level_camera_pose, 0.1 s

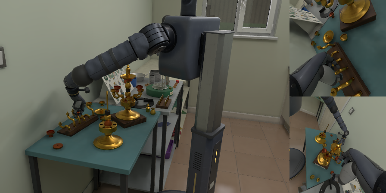R 65 244 1510, 0 100 0, -83 0 -55, 25, tips 15 19 124, 15 74 125, 6 44 74, -10 40 66, -21 40 59. L -374 579 1293, -19 95 -24, -36 -30 -88, 9, tips 15 -29 124, 16 -63 125, 6 -44 75, -10 -40 66, -21 -39 60. Base. Camera 656, 1 33 94, 100 -3 0
R516561627500600500417500445025t500500500i500500500m500500500r500500500l500500500 L406645573481595476464470412009t500500500i500500500m500500500r500500500l500500500 B500500500

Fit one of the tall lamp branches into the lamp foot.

R516561627500600500417500445024m500500499 L407645573481595476464470412008t500498500i500502500m500501500
